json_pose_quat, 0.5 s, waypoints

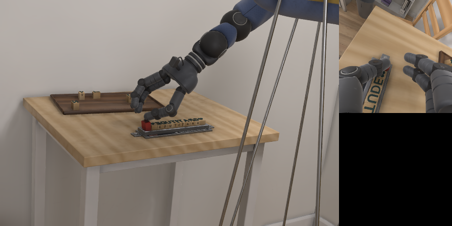R 552 -180 863, 41 59 -70, 91 -24 33, 27, tips 0 -22 174, 15 27 178, -15 28 178. Base. Camera -189 944 1273, 49 -82 -29, -84 -53 9
{"arm": {"position": [0.552, -0.180, 0.863], "rotation": [0.094, -0.691, -0.609, -0.378], "gripper": 0.027, "thumb": [0.000, -0.022, 0.174], "index": [0.015, 0.027, 0.178], "middle": [-0.015, 0.028, 0.178]}, "base": [0.000, 0.000, 0.000]}

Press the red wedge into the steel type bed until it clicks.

{"arm": {"position": [0.552, -0.181, 0.850], "rotation": [0.085, -0.690, -0.612, -0.377], "gripper": 0.052, "thumb": [0.000, -0.048, 0.180]}}
